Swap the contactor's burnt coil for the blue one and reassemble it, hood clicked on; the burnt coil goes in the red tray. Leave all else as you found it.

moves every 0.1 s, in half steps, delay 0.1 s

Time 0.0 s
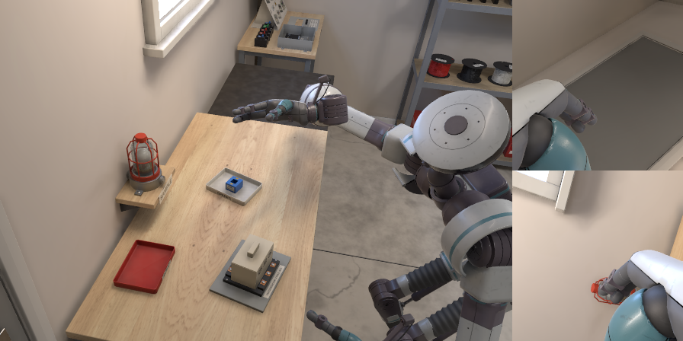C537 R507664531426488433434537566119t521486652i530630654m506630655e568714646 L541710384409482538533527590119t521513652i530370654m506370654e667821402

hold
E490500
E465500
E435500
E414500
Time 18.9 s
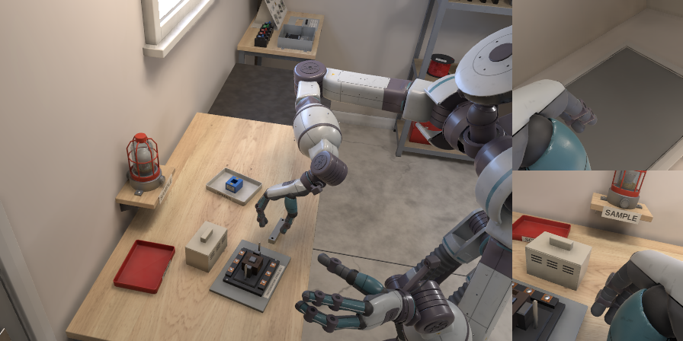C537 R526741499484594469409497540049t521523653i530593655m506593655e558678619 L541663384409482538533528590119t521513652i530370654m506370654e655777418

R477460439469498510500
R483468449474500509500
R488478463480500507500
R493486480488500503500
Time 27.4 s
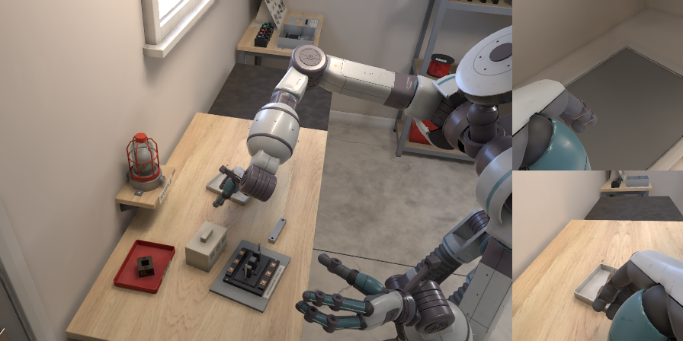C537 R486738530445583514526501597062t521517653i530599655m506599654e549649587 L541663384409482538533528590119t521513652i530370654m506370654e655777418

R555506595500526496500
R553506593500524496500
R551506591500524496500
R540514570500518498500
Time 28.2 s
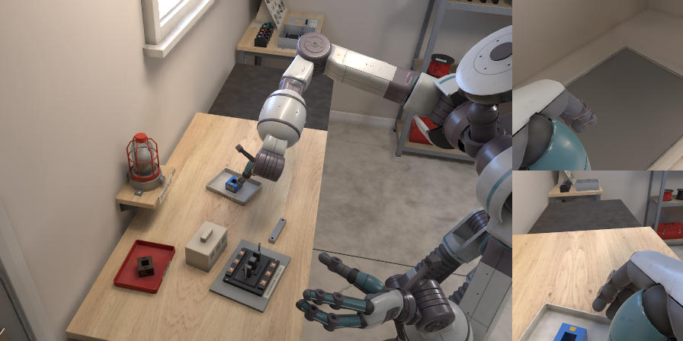C537 R504742560453584527549500587062t521517653i530599655m506599654e555650610 L541662385409482538533528590119t521513652i530370654m506370654e655777418

hold
R500500502
R487512511
R471528524500502500500
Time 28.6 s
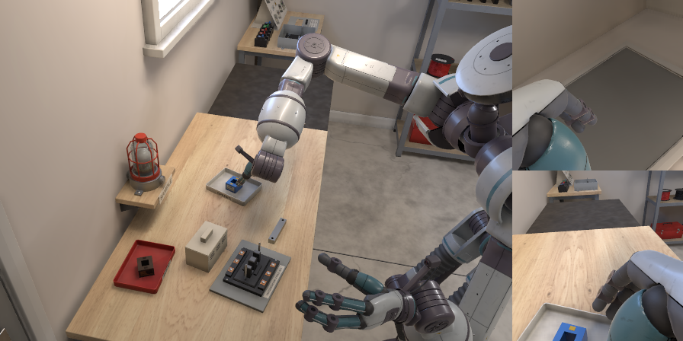C537 R504743560453584528550500586062t521517653i530599655m506599654e555650610 L541662384409482538533528590119t521513652i530370654m506370654e655777418

R462544532
R460548532498502500500t500501500i500499500e496520498
R467548526t500505500i500496500m500496500
R475544519i500492500m500493500
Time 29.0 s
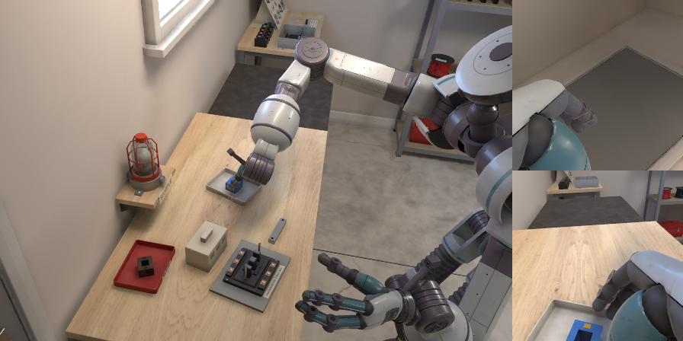C537 R497751566454584528552500586061t521517653i530599655m506599654e555654610 L541663385409482538533528590119t521513652i530370654m506370654e655777418

R485530509t500505500i500494500m500490500
Rt500504500i500494500m500495500
Rt500504500i500496500m500496500
Rt500502500m500499500
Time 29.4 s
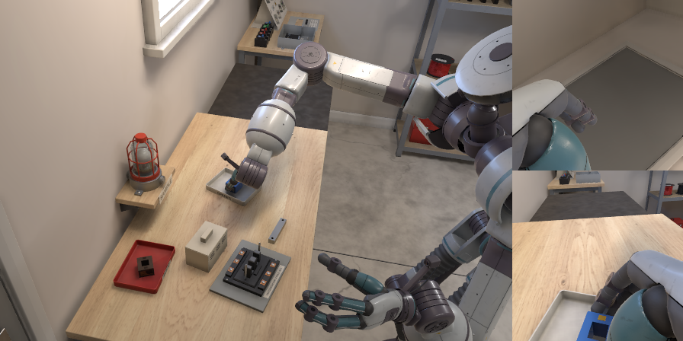C537 R493757569454584528552500586048t522522653i530591655m506591654e554658610 L541663384409482538533528590119t521513652i530370654m506370654e655777418

R500500500t501520496i500487497m500493498
Rt503536490i499477493m500489496
R500498500t503537489i499477493m500488496
R500478498t503533491m500487497
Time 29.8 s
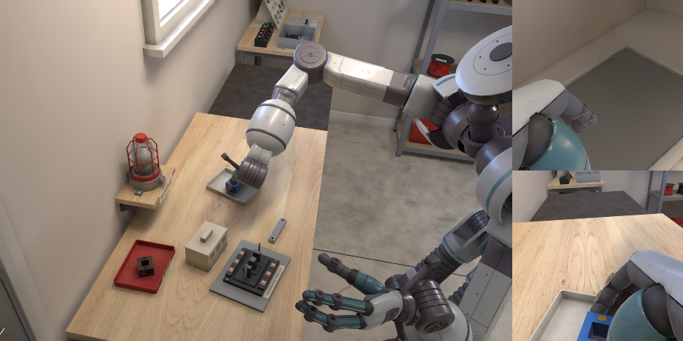C537 R493757569453584528552500586044t521525653i530589654m506589654e554658610 L541663384409482538533528590119t521513652i530370654m506370654e655777418

R500450498t503529493i500480495m500489497
R503434488500496500500t503525494i500482496m500490498
R507436472500490500500t502521496i500486497m501492498
R512454455500478500500t501516497i500489498m501494499
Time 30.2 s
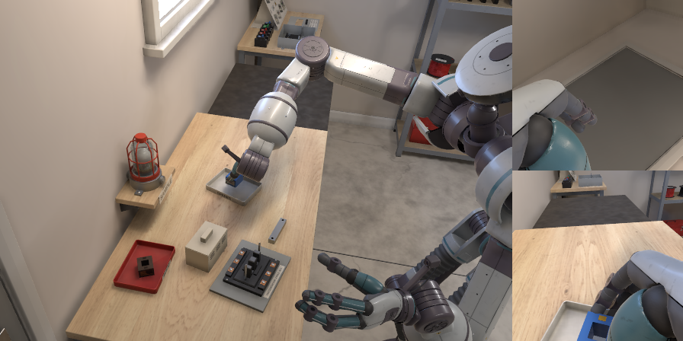C537 R494747567453584527550500587044t521525653i530589655m505589654e555653611 L541662385409482538533528590119t521513652i530370654m506370654e655777418

R513472443500468500500t501512498i500491498m500495499
R516486435500464500500t501510499i500493499m500496499
R516488431500464500500e495478476
R516488427500462500500t501512498i500492499m500495499e495476474
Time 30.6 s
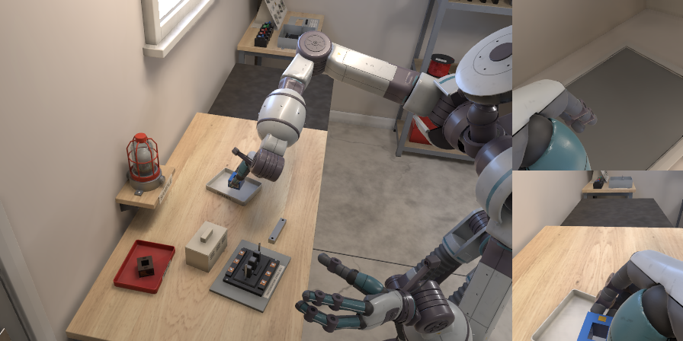C537 R496742556449584517532500595045t521523653i530589655m506589655e555648609 L541663384409482538533528590119t521513652i530370654m506370654e655777418

R516486427500462500500e497476478
R516486427500462500500e497480480
R516486427500462500500e497482480
R516488429500462500500e497484480
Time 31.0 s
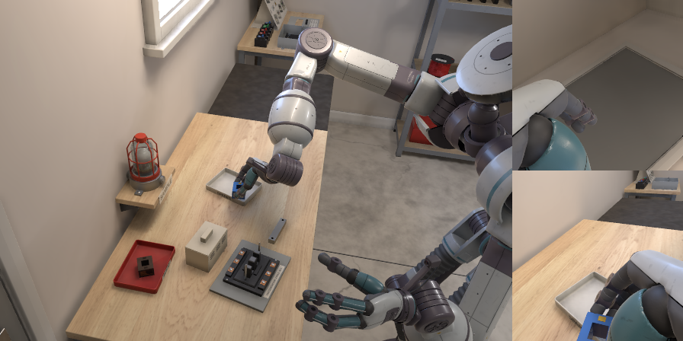C537 R499739538446584501502500600045t521523653i530589655m506589655e555643604 L541663384409482538533528590119t521513652i530370654m506370654e655777418

R514482427498462500500e499478480
R514486427498462500500
R514486429498462500500
R516490429500462500500
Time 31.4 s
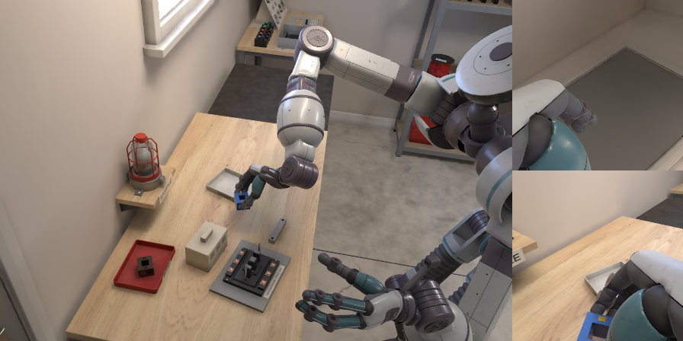C537 R502736522447584486474500597045t521523653i530589655m506589655e554640599 L541662384409482538532528590119t521513652i530370654m506370654e655777418

R514486429500462500500
R514486427498462500500e501482482
R514486427498462500500
R514486427498462500500
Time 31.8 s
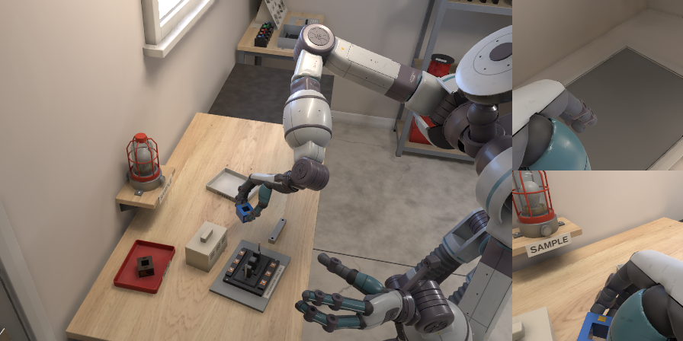C537 R505734506453584473449500586045t521523653i530589655m506589655e554637595 L541663384409482538533528590119t521513652i530370654m506370654e655777418

R512486427498462500500
R512486427498462500500
R512486427498462500500e501488484
R512486427498462500500e501488484
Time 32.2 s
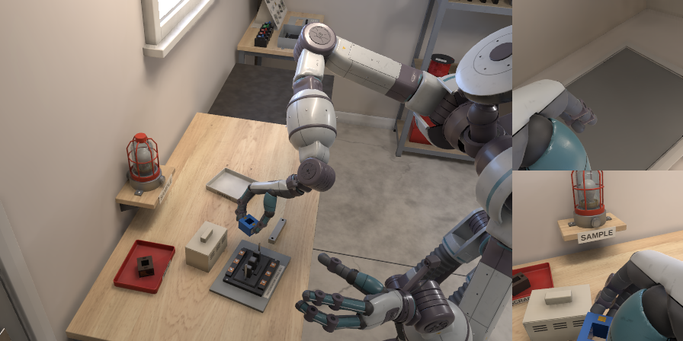C537 R508731490462584461428500569045t521523653i530589655m506589655e553635592 L541663384409482538533528590119t521513652i530370654m506370654e655777418

R512486427500462500500e501488490
R512492433500464498500e499498488
R509498440498466498500e498502492
R504514458498476500500e494514492
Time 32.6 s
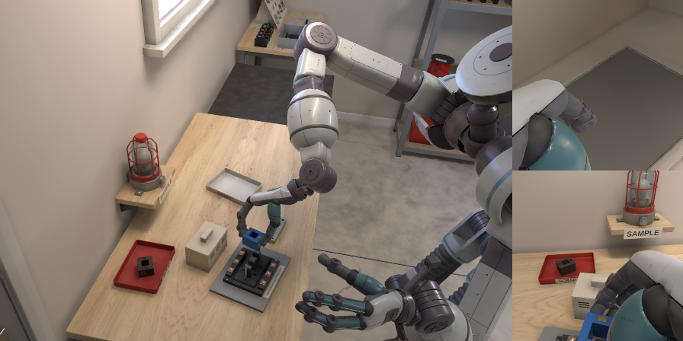C537 R511729474475585453412500547045t521523653i530589655m506589655e553633588 L541663384409482538533528590119t521513652i530370654m506370654e655777418

R503540482498490500500e491526489
R500538496 Le498500500
hold
hold
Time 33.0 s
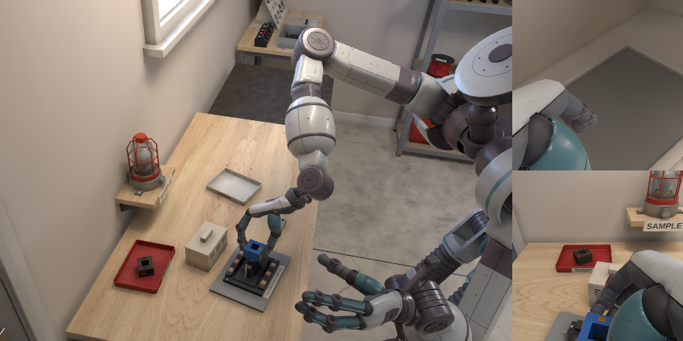C537 R512735470478584451409500541045t521523653i530589655m506589655e552636586 L541663384409482538533528590119t521513652i530370654m506370654e654778418

hold
R500514498
R498528498500498500500
R498534500
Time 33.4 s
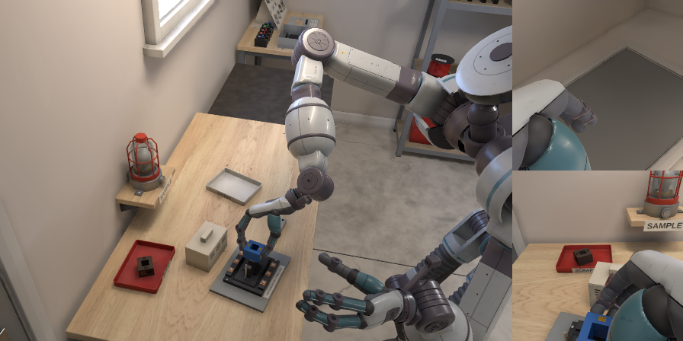C537 R512737470478584451409500541045t521523653i530589655m506589655e552637585 L542662384409482538533528590119t521513652i530370654m506370654e655777418

R498528500
R500528500
R502532500
R502536500
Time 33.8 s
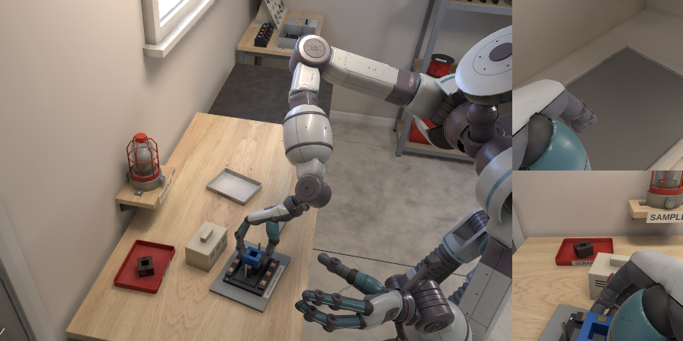C537 R511743470479584450408500540045t521523653i530589655m506589655e550642584 L541662385409482538533528590119t521513652i530370654m506370654e655777418

R502536500
R502524500
hold
hold
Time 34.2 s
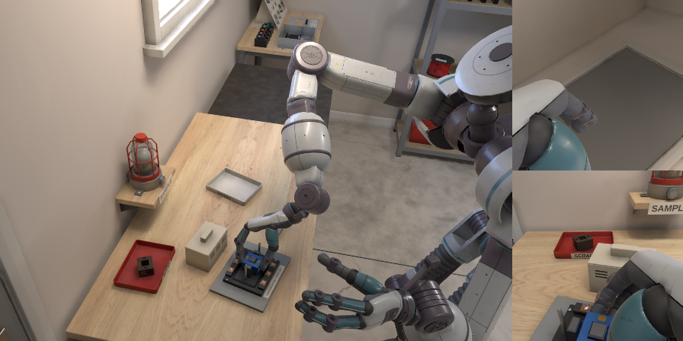C537 R511749470478584450408500540045t521523653i530589655m506589655e549647583 L541663384409482538533528590119t521513652i530370654m506370654e655777418

hold
Rt500509499i500494499m500496499
Rt500503500i500498500m500499500
Rt500499500i500501500m500501500
R502496500
R500474500t500499500i500501500m500501500
R502446502t500499500m500501500e509456511
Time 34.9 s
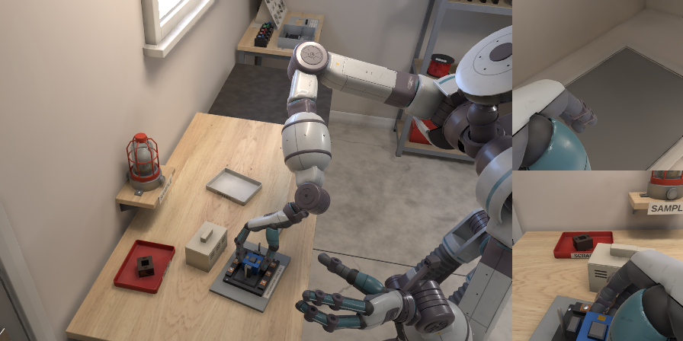C537 R511749470478584450408500540048t522522653i530591655m506591655e549647584 L541663384409482538533528590119t521513652i530370654m506370654e655777418

R507428514502500500500t500497500i500503500m500503500 Le500498500
R516430531508500498500t500503500i500496500m500497500
R527456556514500497500t500506500i500494500m500494500
R540502580520500493500i500493499m500494499
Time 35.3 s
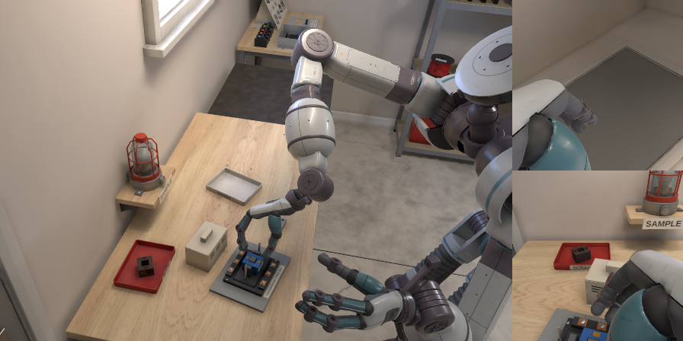C537 R513735473478585452408499540051t522521653i530592655m506592655e552635587 L541662384409482538532528590119t521514652i530370654m506370654e654777418

R543518592524500491500t500506499m500496499
R543518592524500493500t500505500
R547520593524500493500t500503500i500498500e516494547
R547518593524500493500t500511498i499492499m500496499e513512553
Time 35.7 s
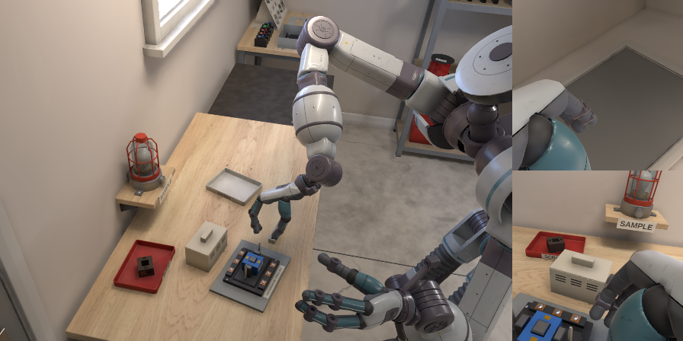C537 R522738491483592466408498540036t522529653i530585654m506586654e556630596 L541663385409482538533528590119t521514652i530370654m506370654e655777418

R547520593526500491500t500501500i500501500m500499500e511530563
R545520593524500493500m500501500e513532563
R545524593524500493500m500502501e515522559
R542518584522500493500e515534555
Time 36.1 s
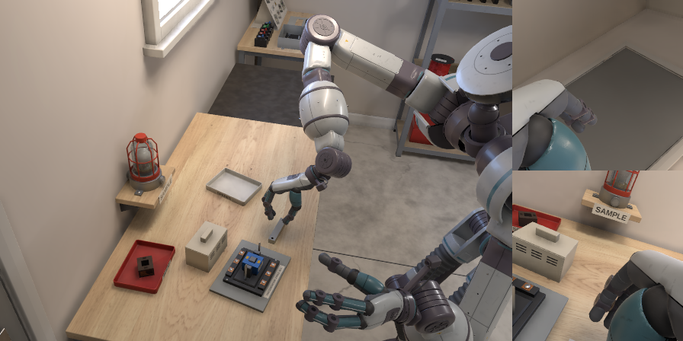C537 R532742511487597482408495539031t522533653i530584654m506584654e559635609 L541663384409482538533528590119t521514652i530370654m506370654e655777418

R531526560518502495500e504540536
R516532533510502497500
R505528512
R500510502
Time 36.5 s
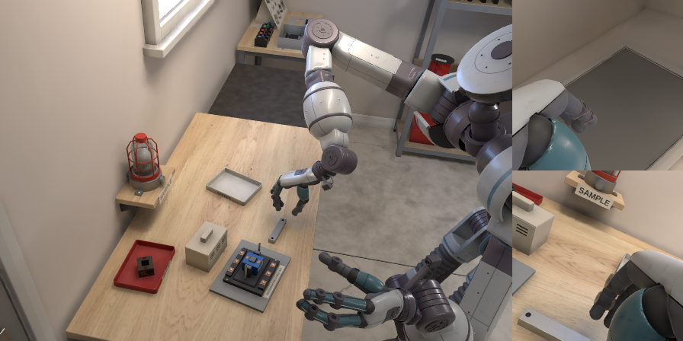C537 R539747525490599494408493539034t522531653i530585654m506586655e561641617 L542662385409482538533528590119t521514652i530370654m506370654e656777419

hold
hold
R489514483
R476528467
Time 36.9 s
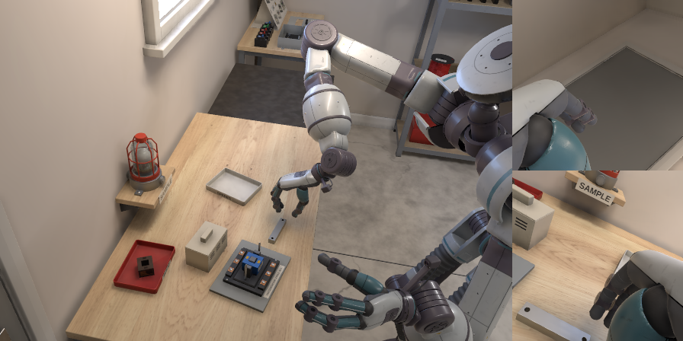C537 R539748525491599494408494539034t522531653i530585654m506586655e560642617 L541662384409482538533528590119t521514652i530370654m506370654e655777419

R470538456
R470540458t500503500i500499500m500498500
R480540467t500506500i500496500m500494500
R489536477500500502500i500492500m500491500
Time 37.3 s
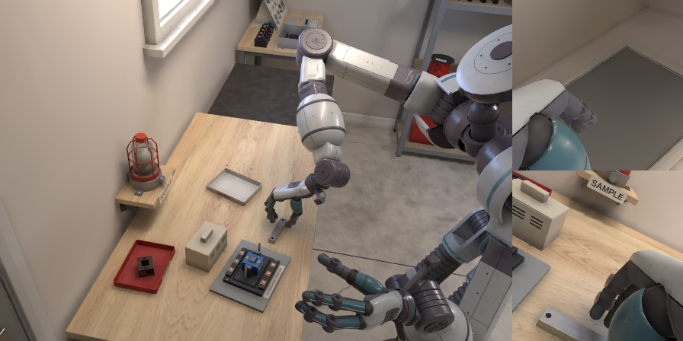C537 R534755517491599494408494539033t522531653i530585654m506585655e555646609 L541663384409482538533527590119t521514652i530370654m506370654e655777419

R497522490t500505500i500490500m500494500
Rt500504500i500496500m500495500
R500500500t499504500i500501500m500500499
Rt500507498i500495499m500497499
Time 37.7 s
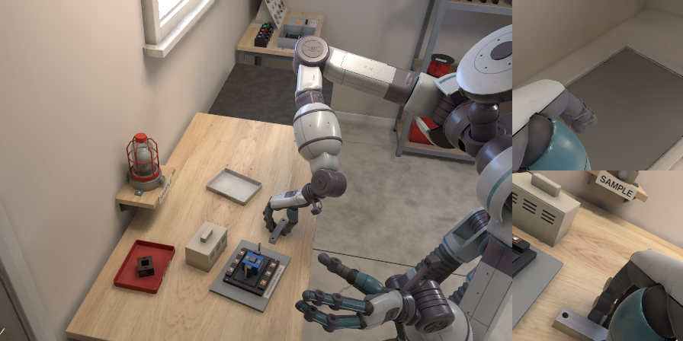C537 R532760514490599495408493539020t522537653i530577655m506577655e553650604 L541662384409482538533528590119t521514652i530370654m506370654e655777419

Rt502523492i499483494m501492496
Rt504535485i499475490m501486494
hold
R500498500t504533486i499477491
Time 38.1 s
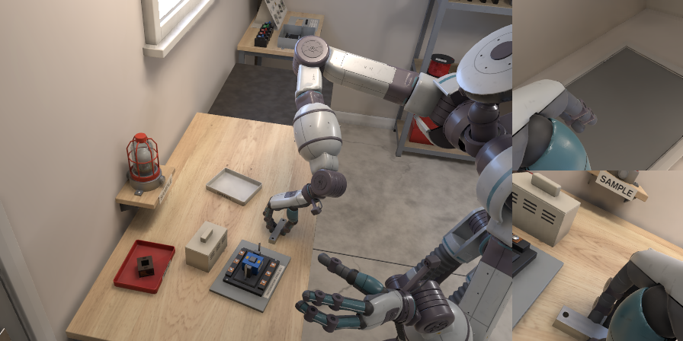C537 R532760514490599494408493539015t522540653i530576654m506576654e553650604 L541663384409482538533528590119t521514652i530370654m506370654e655777419

R500492500t504532487
R500468500t503531488i500478492m500488496e506472504
R500438500t503529489i501479493m500489496
R500410498t503527490i500481493m501490496
